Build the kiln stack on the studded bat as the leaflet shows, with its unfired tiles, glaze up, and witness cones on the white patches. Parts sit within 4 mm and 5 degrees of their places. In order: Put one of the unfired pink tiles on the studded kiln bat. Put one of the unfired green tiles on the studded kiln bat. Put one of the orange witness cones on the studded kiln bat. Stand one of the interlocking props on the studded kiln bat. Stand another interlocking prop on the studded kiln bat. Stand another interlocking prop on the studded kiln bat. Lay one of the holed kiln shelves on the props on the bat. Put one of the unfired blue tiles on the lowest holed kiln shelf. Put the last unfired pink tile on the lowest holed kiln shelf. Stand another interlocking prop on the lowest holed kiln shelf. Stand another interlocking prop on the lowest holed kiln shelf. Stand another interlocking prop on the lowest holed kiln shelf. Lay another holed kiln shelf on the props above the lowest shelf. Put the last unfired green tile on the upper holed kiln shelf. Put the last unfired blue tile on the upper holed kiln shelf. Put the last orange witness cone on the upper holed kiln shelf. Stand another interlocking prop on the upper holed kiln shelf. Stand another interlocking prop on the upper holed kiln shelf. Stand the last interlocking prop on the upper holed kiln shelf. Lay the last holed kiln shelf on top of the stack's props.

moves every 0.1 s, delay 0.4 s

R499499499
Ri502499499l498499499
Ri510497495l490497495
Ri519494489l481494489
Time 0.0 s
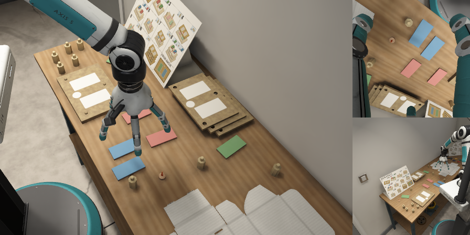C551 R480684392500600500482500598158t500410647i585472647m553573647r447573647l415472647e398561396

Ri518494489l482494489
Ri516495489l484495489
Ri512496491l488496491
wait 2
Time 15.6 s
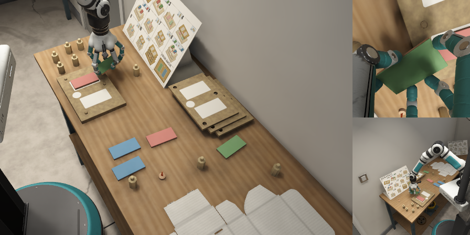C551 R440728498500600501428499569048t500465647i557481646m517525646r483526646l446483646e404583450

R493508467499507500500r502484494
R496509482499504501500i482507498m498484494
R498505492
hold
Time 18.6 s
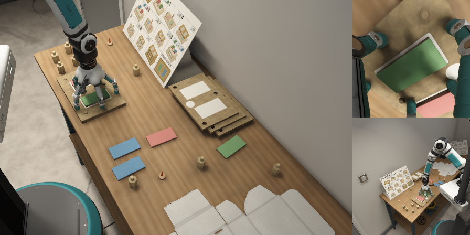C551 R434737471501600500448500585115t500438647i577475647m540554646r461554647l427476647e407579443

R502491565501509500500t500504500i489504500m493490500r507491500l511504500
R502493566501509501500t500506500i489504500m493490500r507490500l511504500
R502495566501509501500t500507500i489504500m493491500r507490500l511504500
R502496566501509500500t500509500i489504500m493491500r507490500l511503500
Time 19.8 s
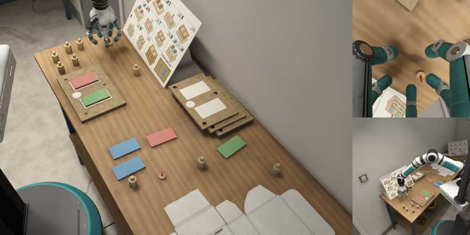C551 R437727545500600499478500598052t500460647i540487647m518526647r482525647l465489647e400608471

R499498500501500499500t500508497i491503496m494492496r506491496l510503496
Rt500502500i498501500m500501500r500500499l501500500
Rt500503499i494502498m498497498r503496498l505502498
R500499498t500497502i502499502m502502502r498503502l498499502
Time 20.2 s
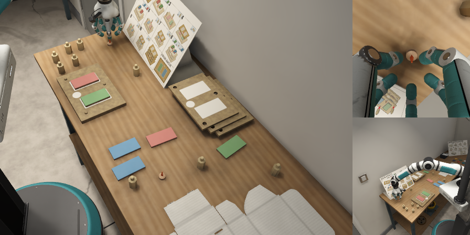C551 R437731556499600500482500598044t500468647i529490647m517524647r483524647l471491647e400617475

R500504498501491500500t500501501i500500501l499500501
R499510497501481500500t500501500i498500500m499499500r500499500l501500500
R498516496500469500500t500501500i500500501m500501500r499501500l499500500
R499519497500462500500t500501500m500501500r500501500
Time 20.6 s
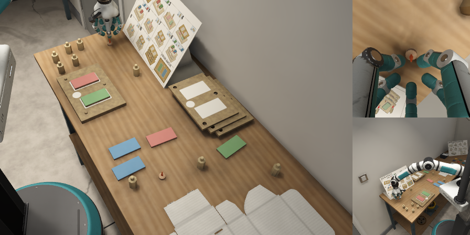C551 R437731556500600500482500598035t500472645i524492645m514520645r486520645l477492645e400617475

R499519498500467500500m501501501
R499516498500478499500i498501500r500500501l500500501
R499513498500488499500t500504501i495502500m498497501r502497501l504501501
R499510499t500507500i492503499m496494500r504494500l507502500
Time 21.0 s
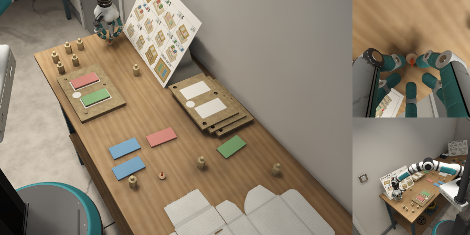C551 R437736555500600500450500587036t500473646i525492646m515521646r485521646l476492646e401621476

R499506499t500510500i490503500m494491500r506492500l510503500
Rt500506500i494502500r506491500l506502500
Rt500505500i495502500r503496500l505502500
Rt500501499i497501498m498498498r501498498l503501498
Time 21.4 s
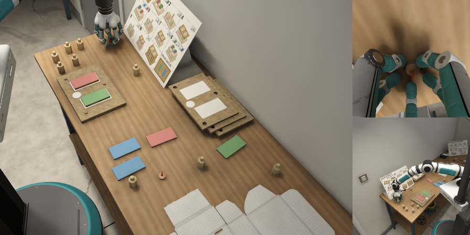C551 R437743555500600500427500569034t500475647i523493647m515520647r485520647l477492647e401625477

R499501498t500505497i492503496m495495496r504495496l507503496
R499493496500501500500t500507496i489504494m493492494r506491494l510504494
R498483492500502500500m494492495l510503495
R494475478501505500500
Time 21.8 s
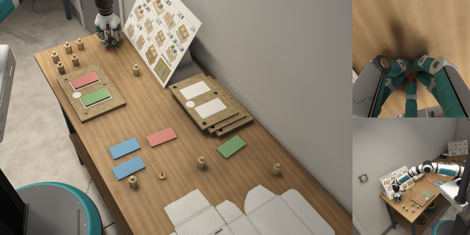C551 R437744556500600500427500569020t500482647i517494648m511514648r489515648l483494648e401625477

R489473462500507500500
R486475448500509500500
R484480440500512500500
R483485436499514501500
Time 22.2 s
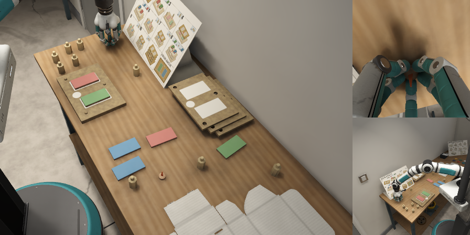C551 R436740553500600500429500570019t500483646i516495647m510514647r489515647l483495647e401617475

R482488436499514501500
R483489435499514500500
R482490435499514500500
R482492435499514501500
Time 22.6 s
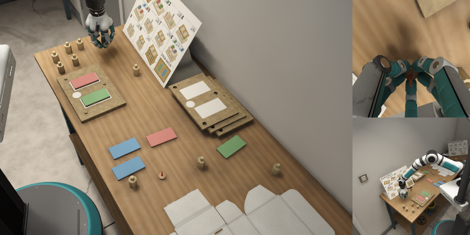C551 R431731531500600501440499580019t500483646i516495647m510514647r489514647l483494647e398593464

R482494435499514501500
R483496436499512500500
R484499439499510500500
R487504452499507500500
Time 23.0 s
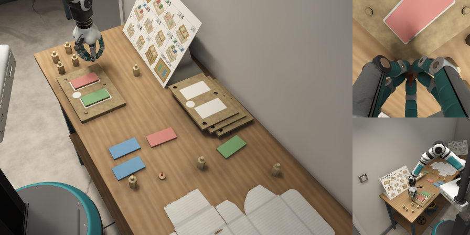C551 R423726504500600501458499591019t500483646i516495647m510514647r489514647l483494647e395578451

R491509469499505500500
R495508485
hold
hold
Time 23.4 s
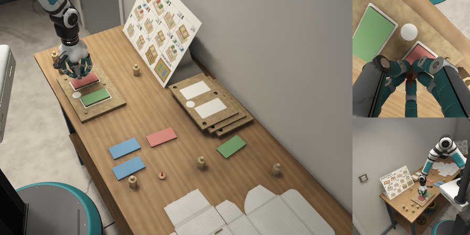C551 R417726478500600501474499597019t500483646i516495647m510514647r489514647l483494647e393571441

hold
R500499498r507492495l510504495
R500500498
hold
